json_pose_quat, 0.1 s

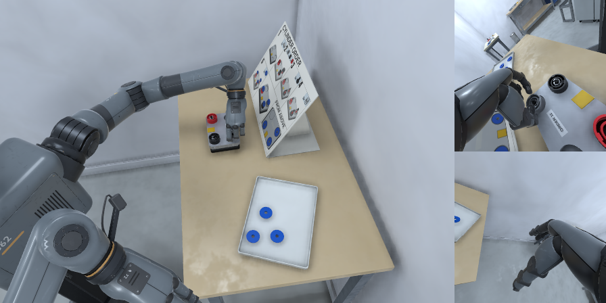R 505 -3 309, 0 0 -100, 100 0 0, 96, tips 17 -13 122, 29 106 123, 6 107 125, -18 107 121. L 335 588 54, 0 0 -100, -42 91 0, 13, tips 17 -26 108, 26 -67 109, 6 -44 74, -13 -40 66. Base. Camera 725 -72 915, -34 53 -78, 89 45 -9
{"right": {"position": [0.505, -0.003, 0.309], "rotation": [0.000, -0.707, -0.707, 0.000], "gripper": 0.096, "thumb": [0.017, -0.013, 0.122], "index": [0.029, 0.106, 0.123], "middle": [0.006, 0.107, 0.125], "ring": [-0.018, 0.107, 0.121]}, "left": {"position": [0.335, 0.588, 0.054], "rotation": [0.000, 0.214, -0.977, 0.001], "gripper": 0.013, "thumb": [0.017, -0.026, 0.108], "index": [0.026, -0.067, 0.109], "middle": [0.006, -0.044, 0.074], "ring": [-0.013, -0.040, 0.066]}, "base": [0.000, 0.000, 0.000]}

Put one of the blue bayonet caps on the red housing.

{"left": {"position": [0.352, 0.571, 0.067], "gripper": 0.028, "thumb": [0.017, -0.015, 0.109], "index": [0.027, -0.078, 0.109], "middle": [0.006, -0.044, 0.075]}}
